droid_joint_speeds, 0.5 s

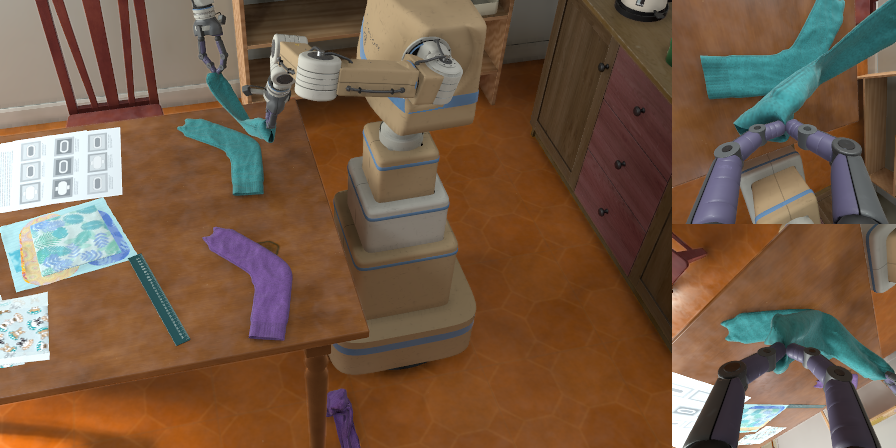R joints 108 28 -125 64 -58 44 -5, 491 -255 948, -6 37 -93, -74 60 29, 0, tips 0 -6 147, 0 10 146. L joints 107 11 -107 106 -52 1 -91, 383 6 948, 14 -36 -92, -15 -93 34, 0, tips 0 9 143, 0 -6 142. Torso joints 501. Base. Camera 604 1664 2265, -17 -68 -72, -97 23 1

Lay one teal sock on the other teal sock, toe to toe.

[-0.01, -0.01, 0.00, -0.04, 0.02, 0.01, -0.02, 1.00, 0.000, 0.000, 0.000, 0.000, 0.000, 0.000, -0.01, 0.00, 0.00, -0.01, 0.00, -0.02, 0.00, 1.00, 0.000, 0.000, 0.000, 0.000, 0.000, 0.000, 0.000, 0.000, 0.000, 0.000]
